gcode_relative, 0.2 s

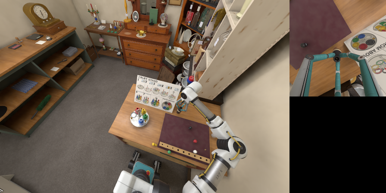R 684 -139 923, 0 0 -100, 87 48 0, 15, tips 0 -17 198, 10 6 199, -12 7 199. Base. Camera 194 19 1728, 51 20 -84, 37 -93 -1

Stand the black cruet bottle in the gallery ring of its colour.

G91 G1 X-6.3 Y33.5 Z30.2 A0.1 B0.0 C-1.6 S0.5
M100 (thumb) 0.0 3.6 -1.5
M100 (index) -4.7 -3.0 -3.0
M100 (middle) 5.8 -4.0 -2.9
